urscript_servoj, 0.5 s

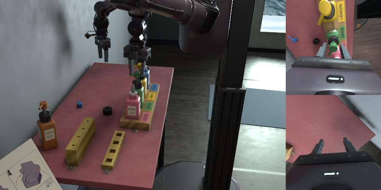R joints 98 45 -124 74 -64 13 -96, 550 -357 108, -1 0 -100, 58 -82 0, 66. L joints 111 25 -112 130 -68 6 82, 323 69 199, 0 0 -100, -94 34 0, 44. Torso joints 773. Base. Camera 227 1405 762, 5 -89 -45, -100 -6 1
servoj([1.7037, 0.7885, -2.1707, 1.2843, -1.1090, 0.2285, -1.6672]) # right
rq_move(102) # right
servoj([1.9363, 0.4429, -1.9566, 2.2655, -1.1936, 0.1120, 1.4285]) # left
rq_move(152) # left
set_torso([0.773])
set_base([0.000, 0.000, 0.0000])

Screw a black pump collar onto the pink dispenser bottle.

servoj([1.5894, 0.7387, -2.1460, 1.1212, -1.0551, 0.2436, -1.7443]) # right
servoj([2.0111, 0.4375, -1.8827, 2.2233, -1.2383, 0.2430, 1.4639]) # left
set_torso([0.770])
set_base([0.000, 0.000, -0.0003])
